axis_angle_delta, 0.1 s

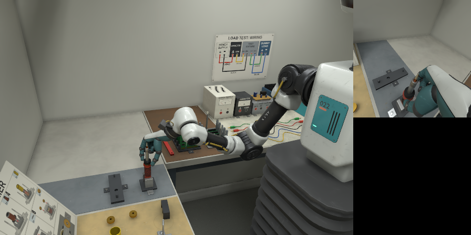R 477 -362 120, 33 19 -92, 52 -85 1, 22, tips 15 22 124, 15 72 126, 7 44 70, -10 40 61, -22 39 55. Base. Camera 679 419 705, -34 -83 -45, -93 36 3

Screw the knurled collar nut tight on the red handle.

position: 0.0 0.0 0.0; rotation: 0.02 -0.01 1.00 22.4; gripper: 2.2; thumb: 0.0 0.0 0.0; index: 0.0 0.0 0.0; middle: 0.0 0.0 0.4; ring: 0.0 0.0 0.2; little: 0.1 0.0 0.3
base: 0.0 0.0 0.0
